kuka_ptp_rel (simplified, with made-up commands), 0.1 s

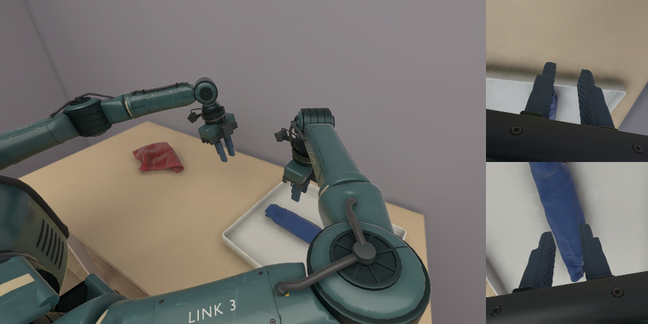R joints 113 51 -109 82 -79 82 -51, 548 -327 151, 15 3 -99, 97 -17 15, 26. L joints 96 -5 -82 43 93 -85 -52, 590 -73 151, 10 -24 -97, 98 -15 14, 24. Torso joints 277. Base. Camera 103 -421 548, 70 42 -58, 52 -85 1

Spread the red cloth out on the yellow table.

R: PTP_REL {A1 -0.07, A2 0.05, A3 0.00, A4 -0.10, A5 0.03, A6 -0.05, A7 -0.14}
L: PTP_REL {A1 0.01, A2 -0.23, A3 -0.03, A4 -0.34, A5 -0.01, A6 -0.02, A7 -0.11}
SET_base({forward 1.4, left 4.4, turn_left 0.00})
